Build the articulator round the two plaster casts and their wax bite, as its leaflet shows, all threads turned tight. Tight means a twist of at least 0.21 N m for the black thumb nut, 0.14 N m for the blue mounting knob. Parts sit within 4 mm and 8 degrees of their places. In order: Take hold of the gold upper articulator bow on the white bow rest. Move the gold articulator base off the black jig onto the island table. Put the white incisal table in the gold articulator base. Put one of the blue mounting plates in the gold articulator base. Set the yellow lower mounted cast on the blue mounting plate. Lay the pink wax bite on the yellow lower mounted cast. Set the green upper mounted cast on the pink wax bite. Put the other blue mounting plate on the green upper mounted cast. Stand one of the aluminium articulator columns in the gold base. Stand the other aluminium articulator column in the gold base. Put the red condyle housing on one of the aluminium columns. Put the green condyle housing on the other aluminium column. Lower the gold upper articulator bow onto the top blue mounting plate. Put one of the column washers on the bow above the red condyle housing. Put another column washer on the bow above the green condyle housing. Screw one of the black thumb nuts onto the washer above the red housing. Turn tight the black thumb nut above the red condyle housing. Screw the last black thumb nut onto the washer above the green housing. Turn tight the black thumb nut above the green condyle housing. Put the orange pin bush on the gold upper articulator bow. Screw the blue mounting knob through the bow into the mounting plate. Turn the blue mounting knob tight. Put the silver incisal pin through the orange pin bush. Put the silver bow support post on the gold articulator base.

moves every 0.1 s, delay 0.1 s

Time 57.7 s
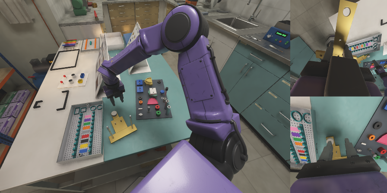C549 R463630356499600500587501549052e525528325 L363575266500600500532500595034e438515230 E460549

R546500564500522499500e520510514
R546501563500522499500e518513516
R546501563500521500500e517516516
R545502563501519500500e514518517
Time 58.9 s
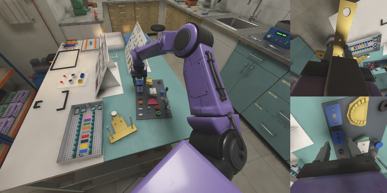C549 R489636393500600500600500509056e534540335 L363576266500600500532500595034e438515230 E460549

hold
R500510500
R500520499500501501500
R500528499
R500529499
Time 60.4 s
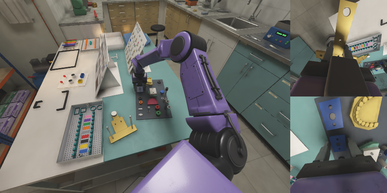C549 R489648393500600500600500508056e533546338 L363576266500600500532500595034e438515230 E460549

hold
hold
hold
hold
R500491500500501500494
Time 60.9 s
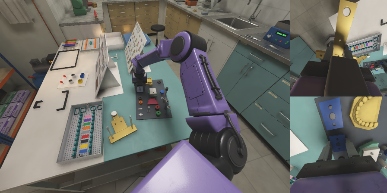C549 R489648393500600500600500508044e533546338 L363576266500600500532500595034e438515230 E460549

R500481498500502500500
R497466492500507500500
R493458482500513500500e500468482
R485459465500520500500
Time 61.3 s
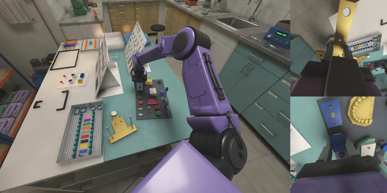C549 R488639390499600500600501502044e534540335 L363576266500600500532500595034e438515230 E460549

R478468449500525499500
R473479438499529499500
R472487434499532499500e489470471
R472491433499533500500e491475474
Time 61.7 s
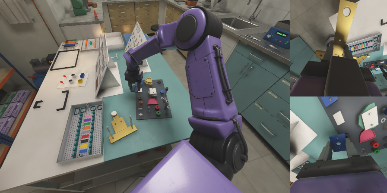C549 R480630372500600501595500470044e531527325 L363576266500600500532500595034e438515230 E460549

R472492432499534500500e493479475
R472492432499534500500e493482477
R471492431499533500500e490484477 L501499500
R471493432499530500500e491487480 L500499499
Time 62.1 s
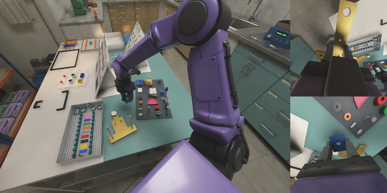C549 R471627349500600501576500435044e528520316 L363575266500600500532500595034e438515230 E460549

R472494435499527500500e491491485
R477500445499522501500e490496489
R482506458499516501500e487498491
R489511475500510501500e487501495
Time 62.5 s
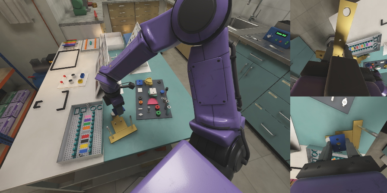C549 R463627330500600500556500417044e524517311 L363576266500600500532500595034e438515230 E460549

R494512488500506500500e489503498
Re494503501
hold
hold
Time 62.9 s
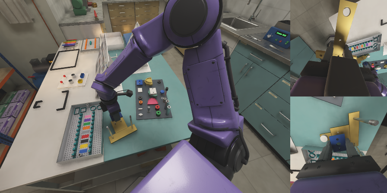C549 R461630327500600500551500414044e521518311 L363575266500600500532500595034e438515230 E460549

R501500499
hold
hold
hold
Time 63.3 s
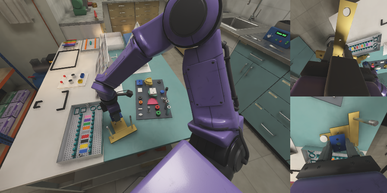C549 R461630327500600500551500414044e521518311 L363576266500600500532500595034e438515230 E460549

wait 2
R500509500
R500520500
R500530500500500501500
R500533500
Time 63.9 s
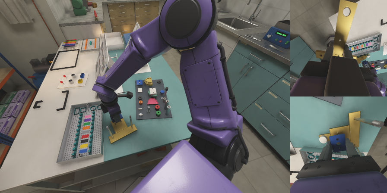C549 R461635327500600500551500414044e518520312 L363575266500600500532500595034e438515230 E460549

R500528500
R500521499
R500514499
R500511499
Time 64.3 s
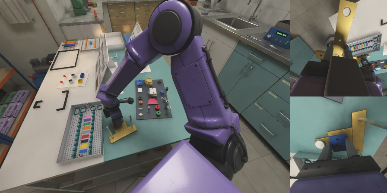C549 R461644326499600500551501414044e514524314 L363575266500600500532500595034e438515230 E460549

R500507500
hold
hold
hold
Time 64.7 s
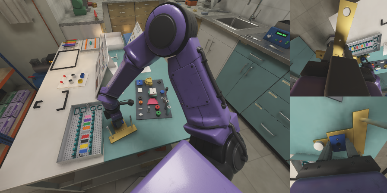C549 R461646326499600500551501414044e513525315 L363575266500600500532500595034e438515230 E460549

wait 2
R501505500
R501509500
hold
R500504500
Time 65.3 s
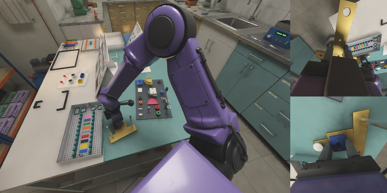C549 R461647326499600500551501414044e512526315 L363575266500600500532500595034e438515230 E460549

hold
hold
R500500500500501500510
R500500500500501500508
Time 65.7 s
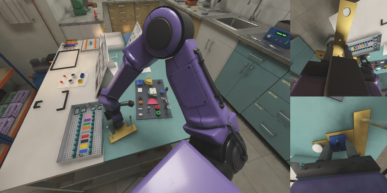C549 R461648326499600500551501414054e512526315 L363575266500600500532500595034e438515230 E460549

R500500500
hold
R500493500500499500500
R501482501500497500500
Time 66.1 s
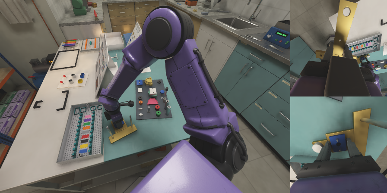C549 R461648326499600500551501414052e512526315 L363575266500600500532500595034e438515230 E460549

R504468507500490500500e523485497
R510456518500480500500e537483502
R519457533500470500500e546489511
R527469548500462500500e549500521
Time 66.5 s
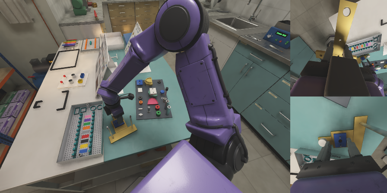C549 R464635332499600501566501425052e523521316 L363576266500600500532500595034e438515230 E460549

R534484559500456500535e546511527
R536494565500452499500
R536498565500449499500 L500499501
R535500563500448499500
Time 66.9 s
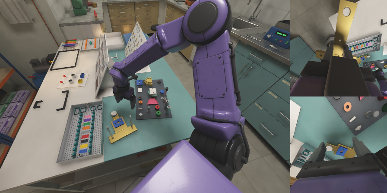C549 R475631352499600500595501470087e538526325 L363575266500600500532500595034e438515230 E460549

R535500562501448499500
R535500562501448500500
R535499562501449500500e519522515
R536499563501449500500
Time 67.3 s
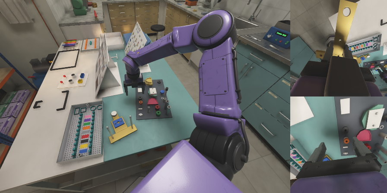C549 R486630373499600499595501531087e547535332 L363575266500600500532500595034e438515230 E460549

R536499564501449499500
R537499565501450499500
R536499565501454500500
R535499563501459500500
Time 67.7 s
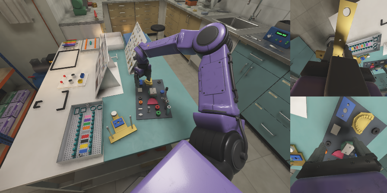C549 R498630395500600499563501578087e550543337 L363575266500600500532500595034e438515230 E460549

R530499555501467500500
R523499542501476500500
R515499526501486500500
R507499513501493500500
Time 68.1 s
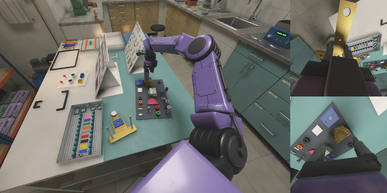C549 R507630411500600499534501594087e547551341 L363575266500600500532500595034e438515229 E460549

hold
hold
hold
hold
R500509500
